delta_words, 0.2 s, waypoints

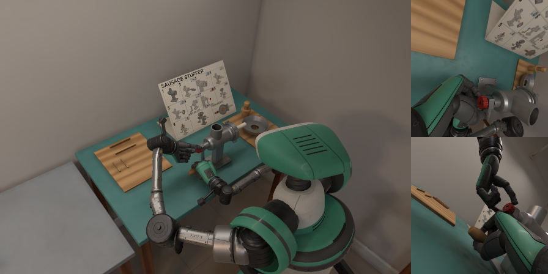R -8 1035 935, -43 60 67, -39 -79 47, 0, tips 16 36 122, 17 49 123, 7 45 63, -10 43 56, -22 42 51. L 1 918 939, 94 26 24, 34 -85 -41, 17, tips 15 -24 125, 15 -69 125, 6 -44 74, -10 -40 66, -22 -40 60. Base. Camera 1070, 3 67 74, 100 -4 0

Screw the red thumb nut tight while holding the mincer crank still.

R right 1 up 2 away 1 tipaway 0 open 1t500523490i504483492m500500500r500500500l501499501 L right 1 tipaway 4 tipleft 4 close 17t502476493i503519494m500500498r500500498l501500498 B500500500
